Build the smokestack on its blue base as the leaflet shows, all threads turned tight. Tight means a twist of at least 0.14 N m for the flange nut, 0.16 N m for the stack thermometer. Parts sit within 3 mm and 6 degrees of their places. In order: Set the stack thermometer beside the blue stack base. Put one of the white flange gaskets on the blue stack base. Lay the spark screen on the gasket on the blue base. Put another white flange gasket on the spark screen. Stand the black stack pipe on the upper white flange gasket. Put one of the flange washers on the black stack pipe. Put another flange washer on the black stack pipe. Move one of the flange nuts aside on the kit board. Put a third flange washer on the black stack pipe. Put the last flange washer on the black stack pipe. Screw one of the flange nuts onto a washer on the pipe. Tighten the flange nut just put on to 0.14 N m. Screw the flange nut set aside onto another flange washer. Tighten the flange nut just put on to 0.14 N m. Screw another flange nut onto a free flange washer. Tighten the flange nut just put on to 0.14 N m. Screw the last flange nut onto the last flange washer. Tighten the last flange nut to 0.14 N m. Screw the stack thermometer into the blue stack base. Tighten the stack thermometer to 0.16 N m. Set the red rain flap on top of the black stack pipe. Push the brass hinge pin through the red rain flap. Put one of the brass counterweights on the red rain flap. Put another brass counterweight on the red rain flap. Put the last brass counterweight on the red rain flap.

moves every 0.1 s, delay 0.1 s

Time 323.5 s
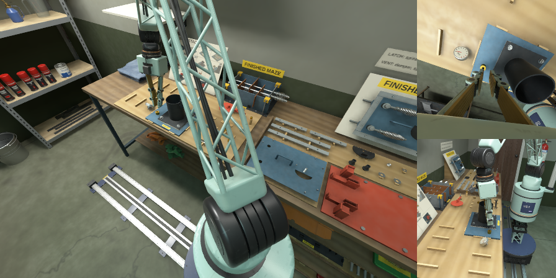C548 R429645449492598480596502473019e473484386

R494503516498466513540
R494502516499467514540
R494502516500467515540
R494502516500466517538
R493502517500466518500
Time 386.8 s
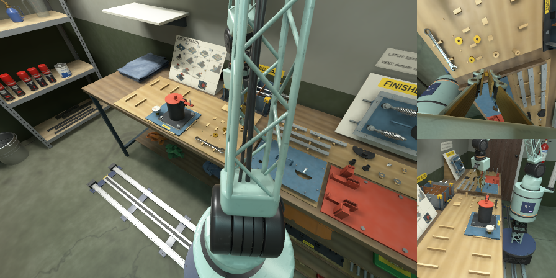C548 R540638400523594475587492548011e519458361

R481499459489498482500
R484497464491497481500
R486495468493496480500
R487494477497495480500
R488493486501493480500
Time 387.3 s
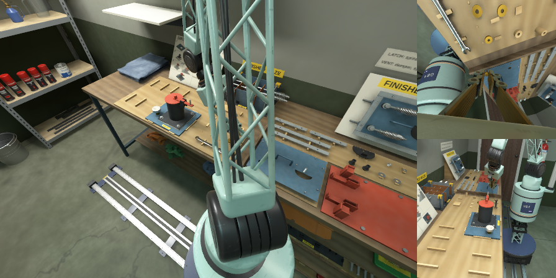C548 R531636381554577466578470555011e495463366

R488493492503493481500
R487492498505492481500
R486491503506490480500
R484491506508489480500
R479492512511487482500
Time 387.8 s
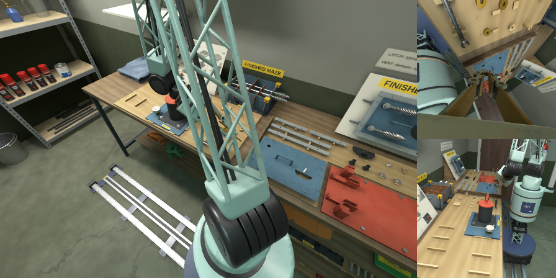C548 R524632379581556484553441561011e468472367

R474493518514486485500
R469494522516484487500
R464496527518481488500
R457497531519479488500
R449498533521477490500
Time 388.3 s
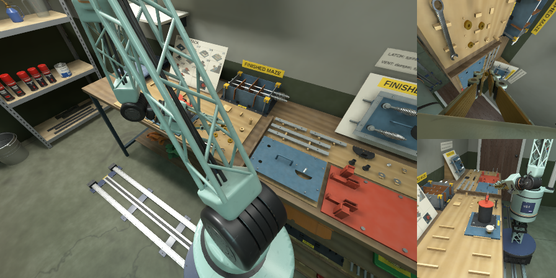C548 R508629390592533521519416550011e438486362

R442501532522476493500
R436503528521474498500
R433506526519472501500
R433506523518472503500
R436507522517474503500
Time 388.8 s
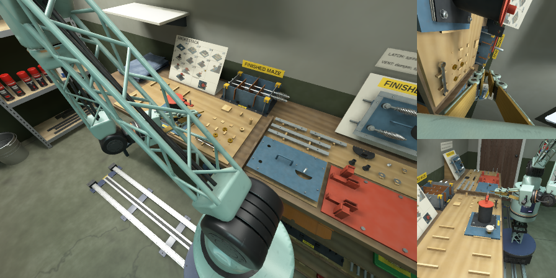C548 R476630405575511566499402518011e409504350

R450506518514479503500
R468504515510485502500
R488502513505491500500
R501501512
R506500509
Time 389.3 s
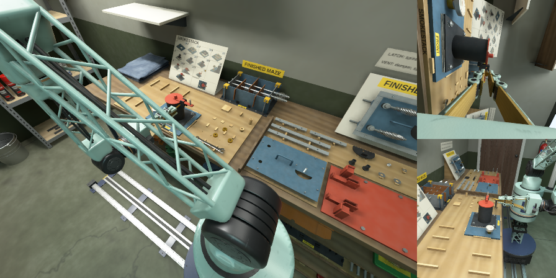C548 R457632413555500584500400499011e400515348

R504499505
hold
R500500501
hold
hold
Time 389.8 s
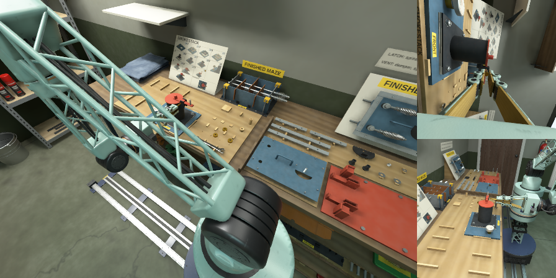C548 R458632415554499584500400500011e401515351

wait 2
R501500501
R502500502
R503500503
R503500504
R503500504
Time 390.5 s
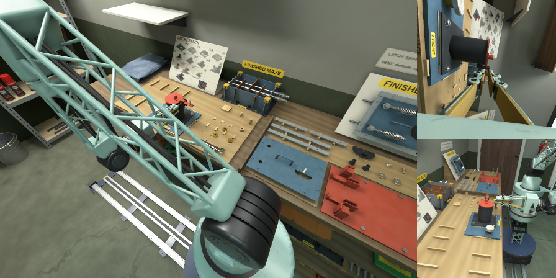C548 R459632416554499584500400500011e402515352

R500500500
hold
hold
hold
hold
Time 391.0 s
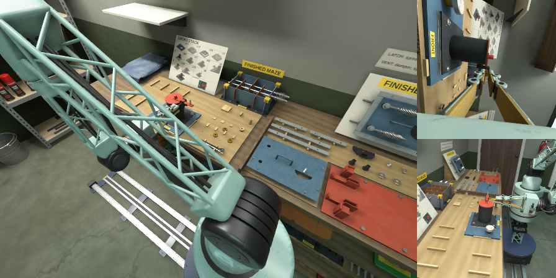C548 R459632416554499584499400500011e402515352

hold
hold
R500500501
R501500502
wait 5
R500500502
hold
R501499502
hold
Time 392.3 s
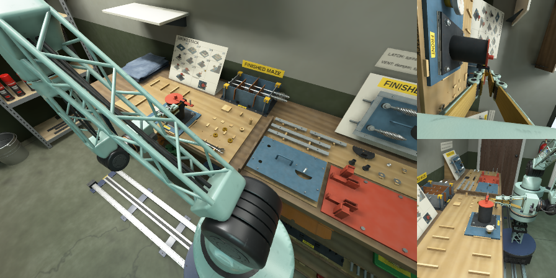C548 R459632416555499584500400500011e402515352

R503499501
hold
R502501500
R502501501
R501502502
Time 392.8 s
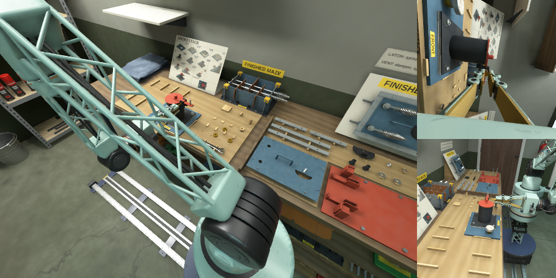C548 R460632416554499584500400500011e402515352

hold
R500501503
R500500501
R500500500
R501500500
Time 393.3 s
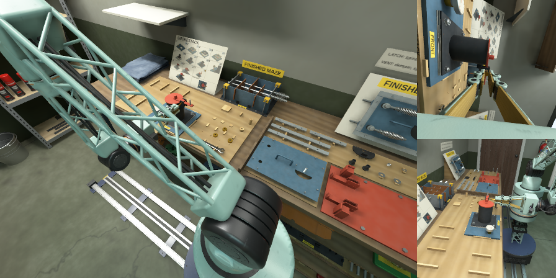C548 R460632417554500584500400500011e402515352

R501500501
R501500502
R501500502
R501500502
R501500502
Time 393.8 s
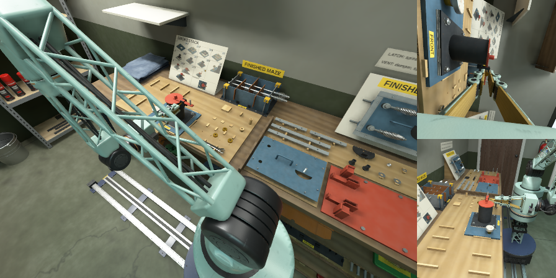C548 R460632417554499584500400500011e402515353

R502500502
hold
R501500501
R501500501
R501500502
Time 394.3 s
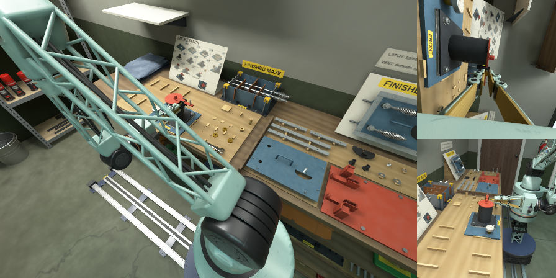C548 R461632418554499584499400500011e403515354

R501500502
R501500502
R501500501
R501500501
R501500502
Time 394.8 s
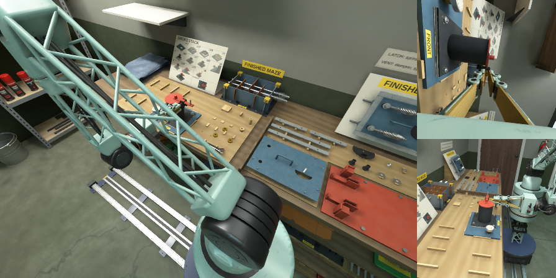C548 R461632419554499584500400500011e403516355

R501500502
R501500502
hold
R501500502
R501500502
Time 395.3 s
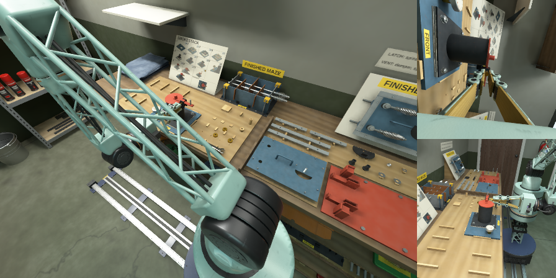C548 R462632420554499584500400500011e404516356

R502500502
R502500501
R501500501
R501500502
R501500502
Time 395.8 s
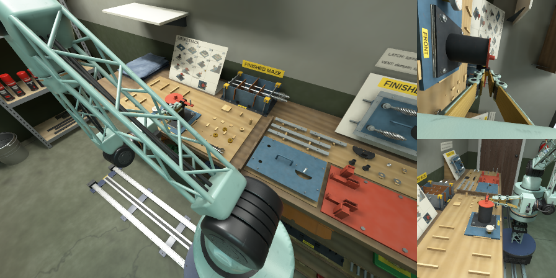C548 R462632421554499584499400500011e405516357

R501500502500499501500
R501500501
R501500501
R501500502
R501500502
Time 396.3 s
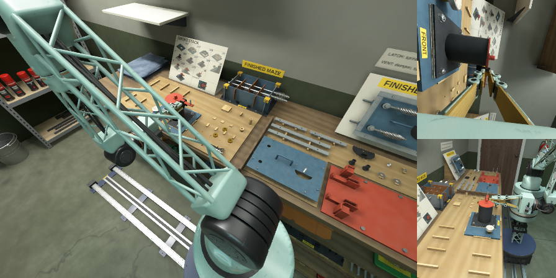C548 R463632421553500585500400500011e405515358

R501500502
R501500502
hold
R501500501
R501500501
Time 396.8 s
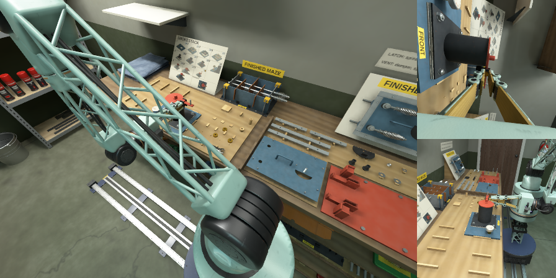C548 R463632422553500585500400500011e406515359

R501500502
R501500502
R501500502
R502500502
hold
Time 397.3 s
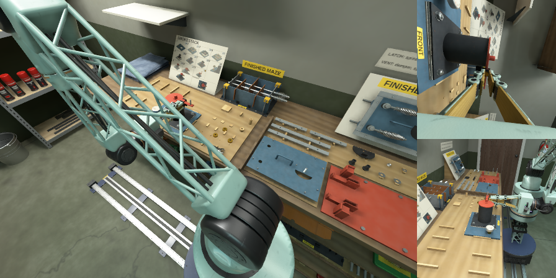C548 R464632423553500585500400500011e407515360

R501500501
R501500502
hold
R501500502
R501500501
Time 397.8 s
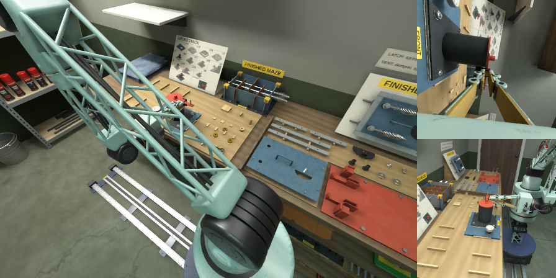C548 R465632424553500585500400500011e407515361

R502500502
hold
R502500503
hold
R501501502499500500500
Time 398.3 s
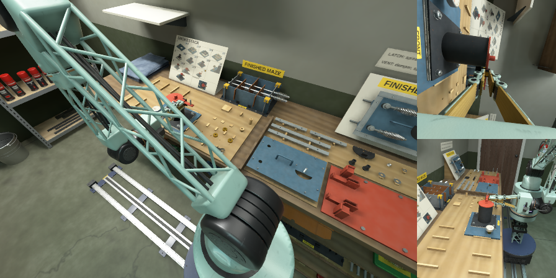C548 R465632425553500585500400500011e408515361

hold
hold
R501500502
R500500500
hold
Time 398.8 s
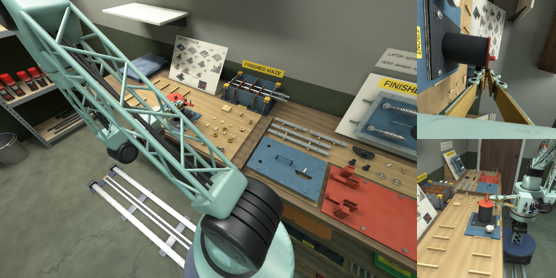C548 R465632424553501585500400501011e408514361

hold
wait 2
R500500501500500500513
hold
hold
R500500500
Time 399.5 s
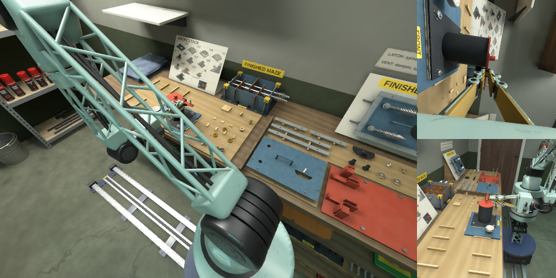C548 R465632424553501585500400501017e408514361

hold
hold
hold
R496500488
R496500476499501500516
R516498471495510501500
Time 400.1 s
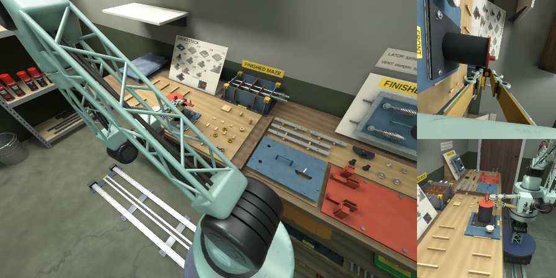C548 R464632421553501585500400501025e405514357

R544497474491519502500
R562496475488525503500
R566497472487527504500
R566498469486528505500
R564499464486529506500
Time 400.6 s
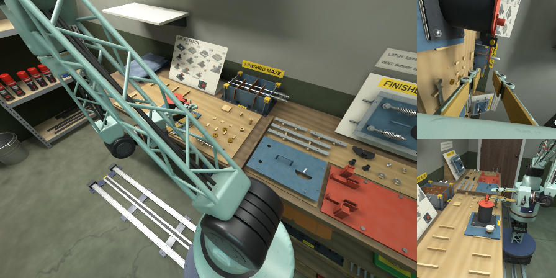C548 R489631407578516561507402517041e422497359

R558503456486530509500
R552506451486530513500
R544508449486530515500
R538509450487530517500
R526513455490529519500
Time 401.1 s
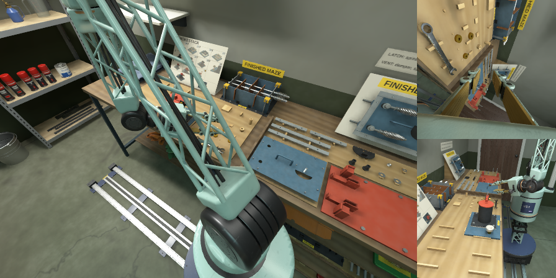C548 R514632387591539517533410529041e445482364

R515515460493527522500
R506517469496525523500
R501516477497524522500
R498517486499522522500
R496517496504521523500
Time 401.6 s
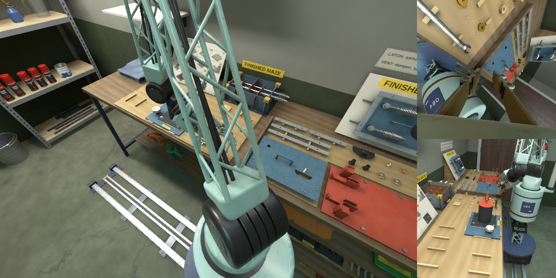C548 R522641367566570472574434513041e481466366

R495516504508520523500
R496514514510519521500
R496513521511518520500
R502510530513516518500
R511507540518516515500
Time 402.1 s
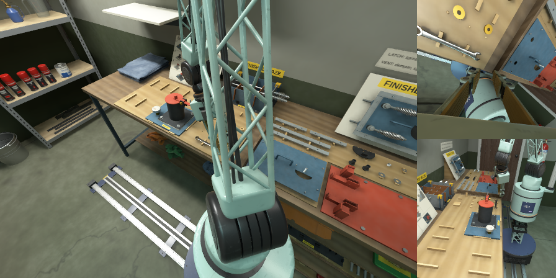C548 R519648371530590467591463481041e503460363

R518504547521516512500
R521502547522516511500
R520502545521514509500
R516506531515509505500
R508510516
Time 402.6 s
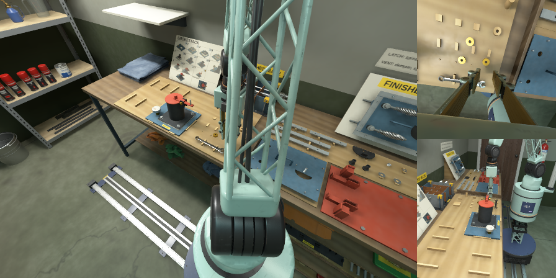C548 R528651396500600496585498447041e526456358

R503509506
R501505503
R500502501
hold
hold
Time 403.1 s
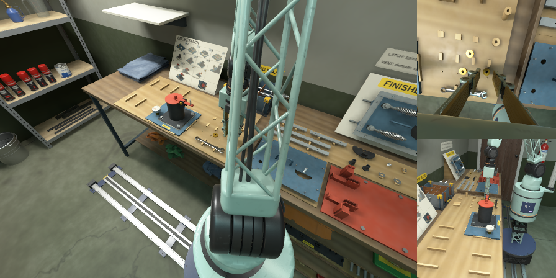C548 R529654399500600500584500446041e527458361

hold
hold
R500509500
R500518499500501500500
R500520499
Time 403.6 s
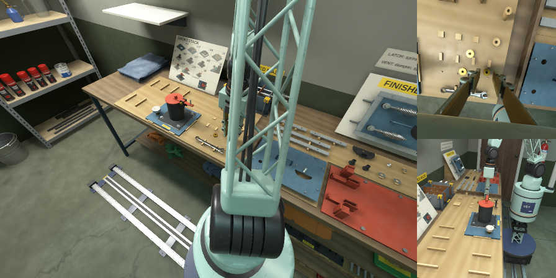C548 R529656399500600500584500446041e527460365

R500514499
R500507499
hold
R500500500
R500500500500500500479
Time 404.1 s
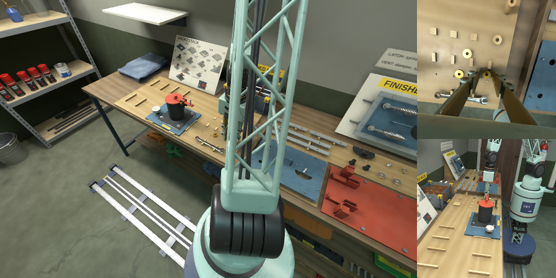C548 R529662398500600500584500445041e527463369

hold
hold
hold
hold
hold
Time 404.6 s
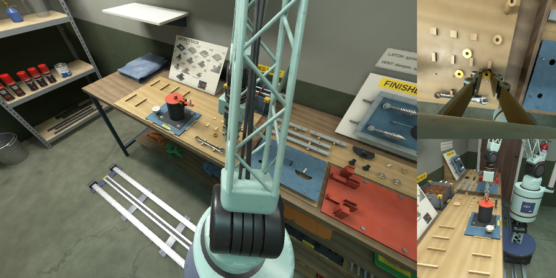C548 R529662398500600500584500445025e527463369

hold
R500500500500500500490
hold
hold
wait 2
R498489502
